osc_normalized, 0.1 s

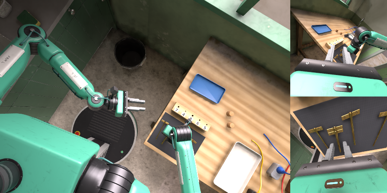R 236 -430 32, -24 6 -97, -24 -97 0, 28. L 337 -236 201, 28 -92 -28, -84 -38 38, 26. Camera 324 -252 1017, 7 2 -100, 37 -93 0

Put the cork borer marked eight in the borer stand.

[-0.003, 0.004, -0.015, 0.007, 0.003, 0.000, 0.49, 0.000, 0.000, 0.000, 0.000, 0.000, 0.000, 0.53]
